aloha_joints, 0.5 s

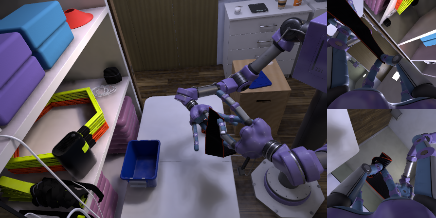R joints 27 22 81 136 -123 -31, 610 -177 291, -1 95 -32, 0 32 95, 1, tips 0 -9 180, 116 0 177, -3 12 181, -126 0 173. L joints 52 -7 75 114 -115 -104, 690 -65 546, 1 -98 -18, 100 1 -1, 0, tips 0 9 180, 116 0 177, 0 -9 180, -115 0 177. Camera 1078 303 1140, -30 -66 -69, -83 54 -15
[0.913, -0.119, 1.311, 1.982, -2.015, -1.807, 0.00, 0.000, 0.009, 0.180, 0.116, 0.000, 0.177, 0.000, -0.009, 0.180, -0.115, 0.000, 0.177, 0.467, 0.375, 1.409, 2.380, -2.151, -0.541, 0.01, 0.000, -0.009, 0.180, 0.116, 0.000, 0.177, -0.003, 0.012, 0.181, -0.126, 0.000, 0.173]

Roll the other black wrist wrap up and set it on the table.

[0.913, -0.119, 1.311, 1.981, -2.015, -1.813, 0.00, 0.000, -0.001, 0.174, 0.116, 0.000, 0.177, 0.000, 0.004, 0.172, -0.115, 0.000, 0.177, 0.471, 0.317, 1.274, 2.219, -2.154, -0.684, 0.00, 0.000, 0.001, 0.174, 0.116, 0.000, 0.177, 0.000, -0.005, 0.171, -0.129, 0.000, 0.171]
